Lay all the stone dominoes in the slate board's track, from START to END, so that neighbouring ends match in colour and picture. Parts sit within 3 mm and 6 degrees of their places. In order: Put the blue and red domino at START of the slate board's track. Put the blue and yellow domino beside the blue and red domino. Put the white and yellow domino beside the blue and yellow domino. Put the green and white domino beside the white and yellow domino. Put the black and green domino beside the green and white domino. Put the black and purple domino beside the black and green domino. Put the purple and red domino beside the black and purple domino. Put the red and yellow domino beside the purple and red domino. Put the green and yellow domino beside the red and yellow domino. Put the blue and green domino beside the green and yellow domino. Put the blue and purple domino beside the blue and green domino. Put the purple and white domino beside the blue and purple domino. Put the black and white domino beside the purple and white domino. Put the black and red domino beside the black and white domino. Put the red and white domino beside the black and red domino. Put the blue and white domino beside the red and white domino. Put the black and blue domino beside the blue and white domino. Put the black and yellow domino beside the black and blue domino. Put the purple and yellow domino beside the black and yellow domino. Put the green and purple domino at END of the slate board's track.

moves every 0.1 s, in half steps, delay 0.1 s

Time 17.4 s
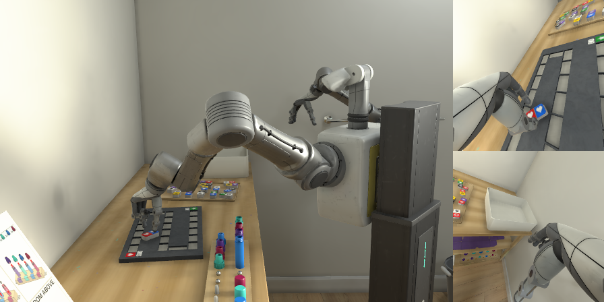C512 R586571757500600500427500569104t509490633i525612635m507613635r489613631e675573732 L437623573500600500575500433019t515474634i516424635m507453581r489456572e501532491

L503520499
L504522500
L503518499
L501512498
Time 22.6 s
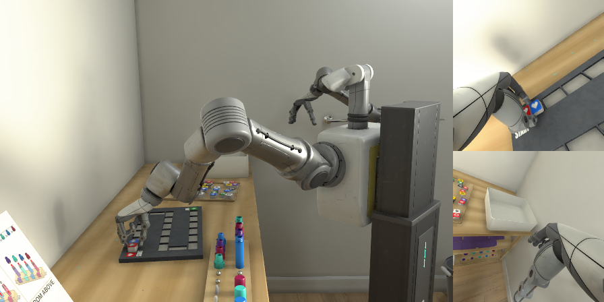C512 R586571757500600500427500569104t509490633i525612635m507613635r489613631e675573732 L428629554500600500600500506012t515469634i517429636m507452568r489454560e499535491

Lt500501500i500499500
Lt499503500i500496500
Li500496500
hold
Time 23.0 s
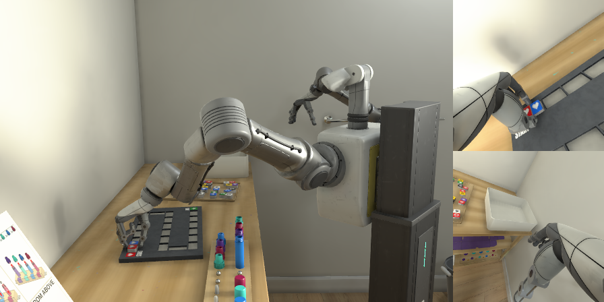C512 R585571757500600500427500569104t509490633i525612635m507613635r489613631e675573732 L428629554500600500600500506015t515471634i517427635m507452568r489454560e499535491

Lt500502500i500499500m500501505r500502505
Lm500501506r500503507
Lm500500506r500502508
L503494499i499500500m500500507r500500506
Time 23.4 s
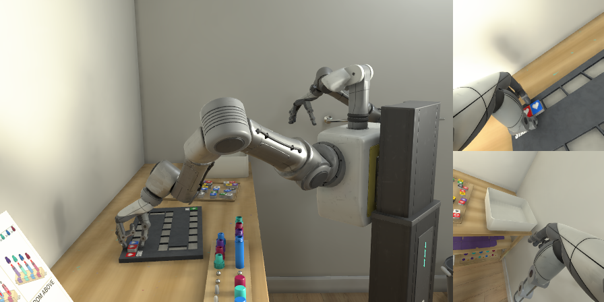C512 R585571757500600500427500569104t509490633i525612635m507613635r489613631e675573732 L428629554500600500600500506018t515473634i517425635m507453571r489455563e499535491

L501490498
L501484498m499500504r500500502
L503476499
L506468511
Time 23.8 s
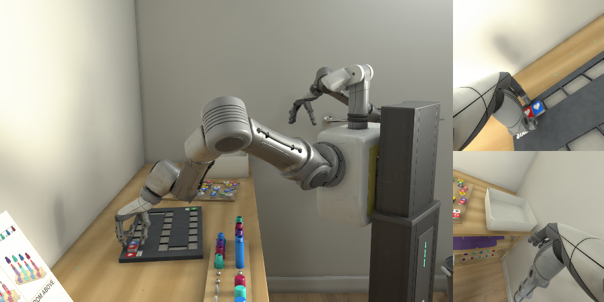C512 R585571757500600500427500569104t509490633i525612635m507613635r489613631e675573732 L428628554500600500600500506019t515473634i516424635m507453579r489456571e500534491

L513466534m500500501
L521472560
L529484586500502500500
L533494605500504500500
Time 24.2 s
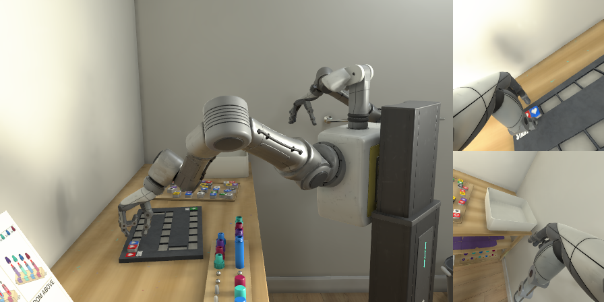C512 R586571757500600500428500569104t509490633i525612635m507613635r489613631e675573732 L430622560500600501600500506019t515473634i516424635m507453580r489457571e499534491

L537498616
L541500622500504500500
L540500624e408610575
L540500624500504500500
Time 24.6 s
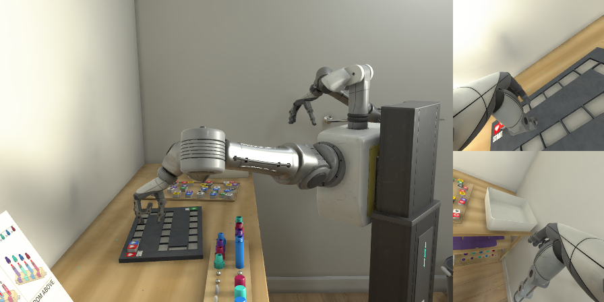C512 R585571757500600500427500569104t509490633i525612635m507613635r489613631e675573732 L437621584500600500600500504019t515473634i516424635m507453580r489457571e483553498

L542498625
L542498623500504500500
L541498622500504500500
L540498624500504500500e455556640
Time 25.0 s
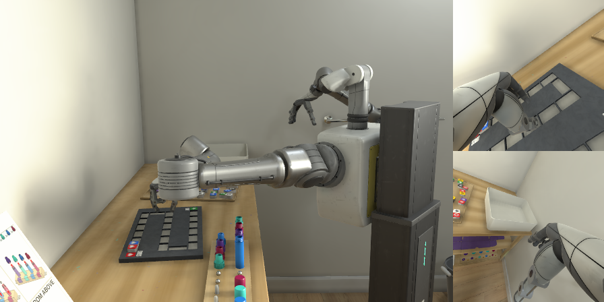C512 R585571757500600500427500569104t509490633i525612635m507613635r489613631e675573732 L445621610500600500600500501019t515473634i516424635m507453580r489457571e467572520

L542500625500504500500e465514643
L542500623e475470636
L541498622500504500500e486454632
L539494621e495454630
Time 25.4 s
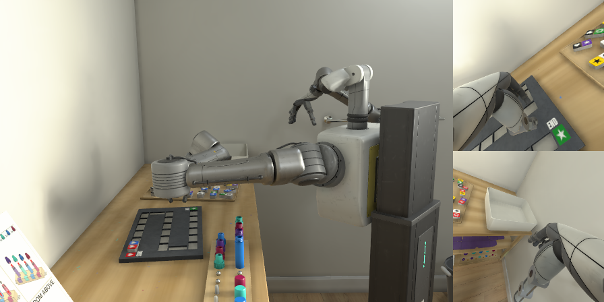C512 R585571757500600500428500569104t509490633i525612635m507613635r489613631e675573732 L453621636500600500600500499019t515473634i516424635m507453580r489457571e459576548

L539496621502504501500e505462628
L539500621e516468628
L539500621502504501500e523488623
L539498621503504499500e531502620
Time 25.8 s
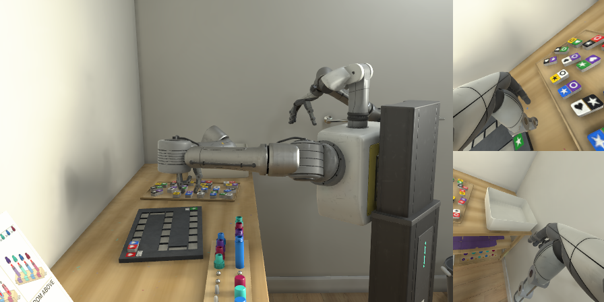C512 R586571757500600500428500569104t509490633i525612635m507613635r489613631e676573732 L461621662500600499600500497019t515473634i516424635m507453580r489457571e460567576

L539498621503504499500e540508620
L537504612e543510608
L532506598503502499500
L524510577
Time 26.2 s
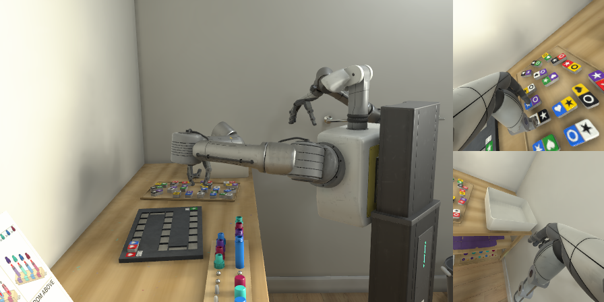C512 R586571757500600500428500569104t509490633i525612635m507613635r489613631e675573732 L469621687500600499600500495019t515473634i516424635m507453580r489457571e468567600

L518514552502502501500
L509512528504502502500
L504506511
hold
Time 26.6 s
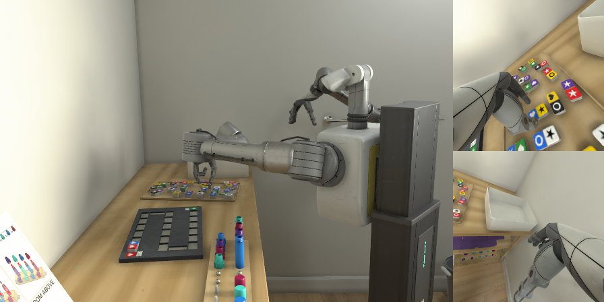C512 R586571757500600500428500569104t509490633i525612635m507613635r489613631e675573732 L473623700500600499600500494019t515473634i516424635m507453580r489457571e474569612

hold
hold
hold
L499498497
L497498497
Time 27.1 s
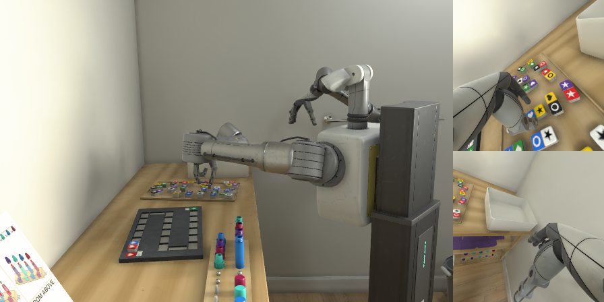C512 R586571757500600500428500569104t509490633i525612635m507613635r489613631e675573732 L474624700500600500600500493019t515473634i516424635m507453580r489457571e474570612

hold
hold
hold
L500512496
L500524496
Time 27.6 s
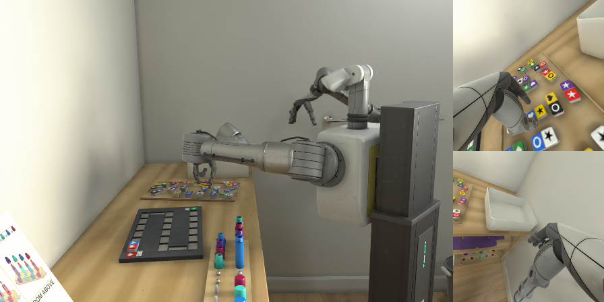C512 R586571757500600500427500569104t509490633i525612635m507613635r489613631e675573732 L473624700500600500600500493019t515473634i516424635m507453580r489457571e474570612

L500530496
L501524498
L502518496
L500512496
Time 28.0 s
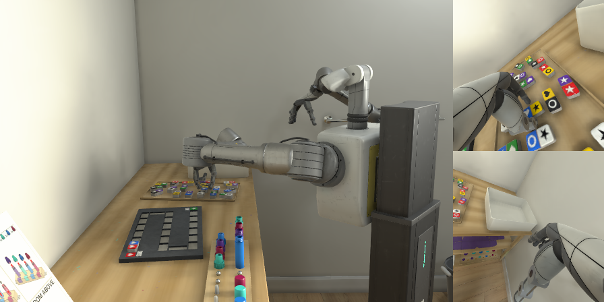C512 R586571757500600500427500569104t509490633i525612635m507613635r489613631e675573732 L473630700500600500600500493019t515473634i516424635m507453580r489457571e474573612

L499506497
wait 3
Lt500498500i500502500
Lt501496500i500503500
Li500504500
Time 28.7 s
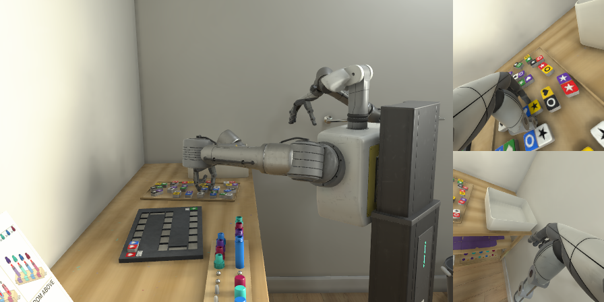C512 R586571757500600500427500569104t509490633i525612635m507613635r489613631e675573732 L473631700500600500600500493019t515473634i516424635m507453580r489457571e474574612

Lt501497500
Lt501497500i500504500
hold
Lt500500501i500501500
Lt500496499i500504499m500500499
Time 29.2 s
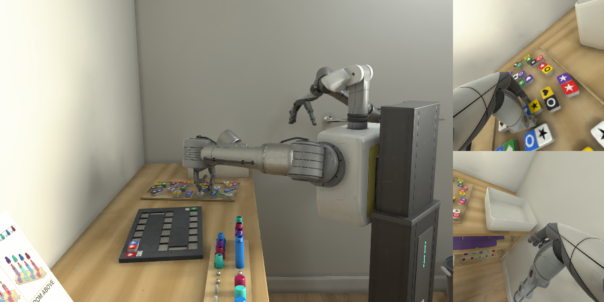C512 R586571757500600500427500569104t509490633i525612635m507613635r489613631e675573732 L473631700500600500600500493012t515469634i517429635m507453580r489457571e474574612

Lt500490497i501510497m500500497r500500497
Lt501485495i502514496m500500496
L502494496t501487496r500500497
L502488496t501486496i502514496m500500497r500500497
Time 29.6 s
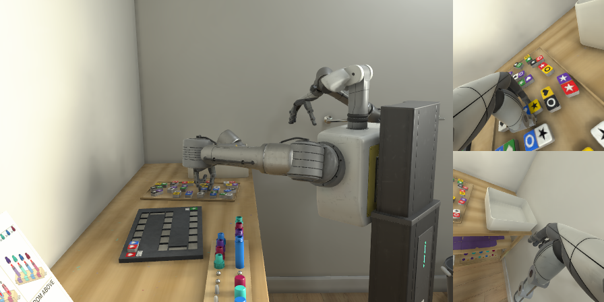C512 R586571757500600500427500569104t509490633i525612635m507613635r489613631e675573732 L473631700500600500600500493009t516467634i517430635m507453577r489457569e474574612

L499476497t501487496m500500497r500500497e500480504
L499466497t501487496m500500497r500500497
L496458485t501487496m500500497r500499497
L490452465t501487496m500500497r500499497
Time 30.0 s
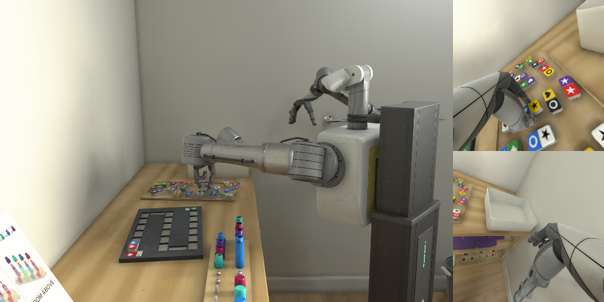C512 R586571757500600500427500569104t509490633i525612635m507613635r489613631e675573732 L473628700500600500600500493009t516467634i517430635m507453574r489456565e474571611

L478460437499498497500t501487496m500500497r500499497
L468476411t501487496m500500497r500499498
L462492392498496499500t501487496m500499498
L458498380500496500500t501487496m500499498r500498499e459492393
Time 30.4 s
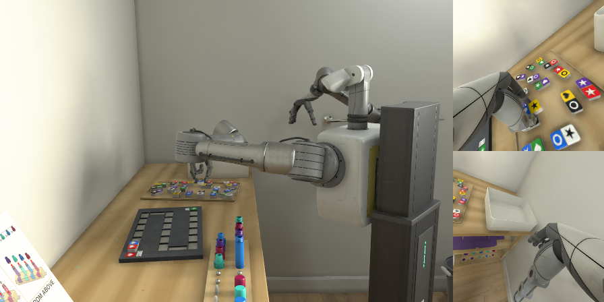C512 R586571757500600500427500569104t509490633i525612635m507613635r489613631e675573732 L469620689500600500600500494009t516467633i517430635m507453569r489455561e468567601

L456498376500496500500t501487496m500499499e463490384
L455498374498496499500t501487496e471492381
L456500372498496499500t501487496e481490379
L456502372498496499500t500487496
